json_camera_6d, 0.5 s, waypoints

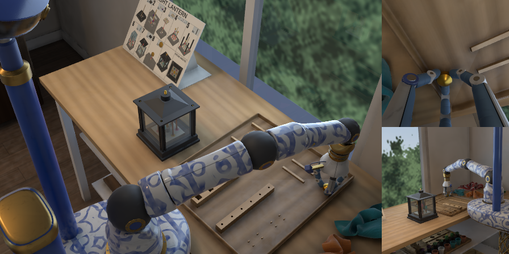R 439 193 1422, 0 73 69, 23 -67 71, 23, tips 0 -20 147, 15 9 146, -19 11 147. Base. Camera 1135, 0 -73 -68
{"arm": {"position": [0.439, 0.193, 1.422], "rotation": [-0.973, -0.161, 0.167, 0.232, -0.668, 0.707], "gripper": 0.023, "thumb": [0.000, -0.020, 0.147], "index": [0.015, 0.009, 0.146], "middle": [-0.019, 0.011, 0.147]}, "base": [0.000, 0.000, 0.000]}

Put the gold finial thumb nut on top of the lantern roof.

{"arm": {"position": [0.431, 0.163, 1.394], "rotation": [-0.987, -0.114, 0.117, 0.164, -0.677, 0.718], "gripper": 0.009, "thumb": [0.000, -0.013, 0.144], "index": [0.006, 0.003, 0.142], "middle": [-0.009, 0.005, 0.143]}, "base": [0.000, 0.000, 0.000]}
